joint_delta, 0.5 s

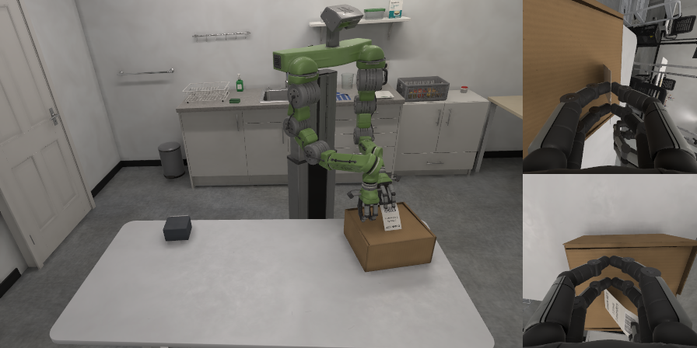R joints -7 -18 60 63 131 131 -19, 479 -153 213, 3 -1 -100, -93 37 -3, 0, tips 18 -7 146, 18 6 146, -18 9 146, -18 -4 146. L joints -34 -27 25 104 5 -62 -150, 476 -22 224, 71 -29 -64, 58 -27 77, 0, tips 18 6 146, 18 -5 146, -18 -4 146, -18 7 146. Torso joints 841. Base. Camera 1342 -1084 1102, -78 40 -47, 48 87 -6

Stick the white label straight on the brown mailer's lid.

R391674375409540434651501t500502499i500497498m500496498r500505498 L480476451479430604516500t500487493i500512495m500510496r500484491 B500500500
